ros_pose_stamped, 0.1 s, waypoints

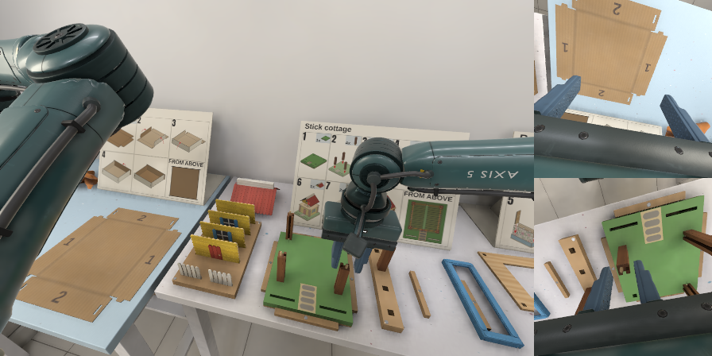R 409 -68 110, 0 0 -100, 2 100 0, 31. L 390 546 227, 0 0 -100, 0 100 0, 110. Base. Camera 117 20 463, 83 18 -53, 22 -98 0
right_pose: {position: {x: 0.4086, y: -0.0682, z: 0.1097}, orientation: {x: 0.012, y: 1.000, z: 0.000, w: 0.002}}
right_gripper: {position: 0.0305}
left_pose: {position: {x: 0.3896, y: 0.5457, z: 0.2271}, orientation: {x: 0.000, y: -1.000, z: 0.000, w: 0.000}}
left_gripper: {position: 0.1100}
base: {forward: 0.0000, left: 0.0000, turn_left: 0.000}

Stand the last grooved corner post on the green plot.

right_pose: {position: {x: 0.4398, y: -0.1062, z: 0.1379}, orientation: {x: 0.013, y: 1.000, z: 0.000, w: 0.000}}
left_pose: {position: {x: 0.3896, y: 0.5456, z: 0.2271}, orientation: {x: 0.000, y: -1.000, z: 0.000, w: 0.000}}
base: {forward: 0.0004, left: -0.0002, turn_left: 0.001}
